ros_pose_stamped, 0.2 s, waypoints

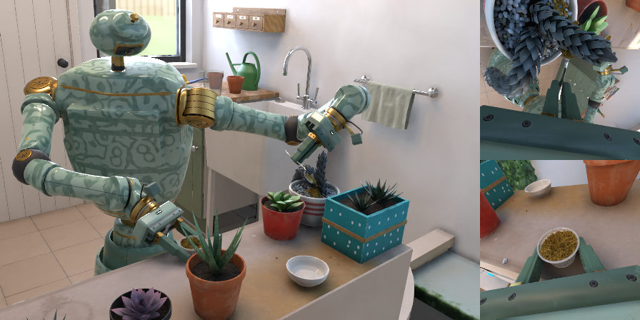R 521 320 -15, 31 86 -41, 94 -34 -1, 52. L 253 534 120, 33 -62 -72, 58 -47 67, 6. Camera 1299 503 476, -94 -11 -33, -13 99 4
right_pose: {position: {x: 0.5215, y: 0.3195, z: -0.0150}, orientation: {x: -0.690, y: -0.478, z: -0.442, w: 0.315}}
right_gripper: {position: 0.0520}
left_pose: {position: {x: 0.2534, y: 0.5337, z: 0.1201}, orientation: {x: 0.856, y: 0.355, z: 0.036, w: 0.374}}
left_gripper: {position: 0.0063}

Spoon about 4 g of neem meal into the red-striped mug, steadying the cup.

right_pose: {position: {x: 0.5217, y: 0.3195, z: -0.0149}, orientation: {x: -0.690, y: -0.478, z: -0.443, w: 0.315}}
right_gripper: {position: 0.0505}
left_pose: {position: {x: 0.2554, y: 0.5356, z: 0.1235}, orientation: {x: 0.815, y: 0.378, z: 0.024, w: 0.439}}
left_gripper: {position: 0.0000}
